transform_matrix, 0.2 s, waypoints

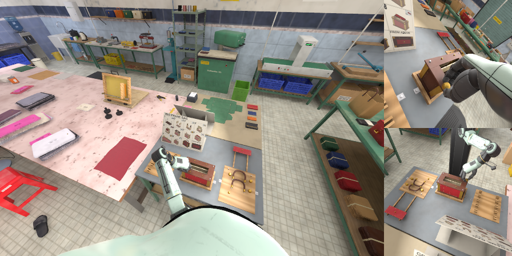R 476 261 154, 0 1 -100, 52 -85 -1, 14, tips 14 39 147, 31 71 149, 8 74 150, -13 48 73. Base. Head 23 46. Camera 105 32 1011, 64 27 -72, 39 -92 0
matrix: 0.853 0.522 0.004 0.476 0.522 -0.853 0.009 0.261 0.008 -0.005 -1.000 0.154; gripper: 0.014; thumb: 0.014 0.039 0.147; index: 0.031 0.071 0.149; middle: 0.008 0.074 0.150; ring: -0.013 0.048 0.073
base: 0.000 0.000 0.000
head: 0.401 0.798

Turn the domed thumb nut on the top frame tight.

matrix: 0.918 0.398 -0.001 0.476 0.398 -0.918 -0.002 0.261 -0.001 0.001 -1.000 0.155; gripper: 0.000; thumb: 0.024 0.062 0.140; index: 0.029 0.063 0.146; middle: 0.008 0.060 0.143; ring: -0.013 0.049 0.071
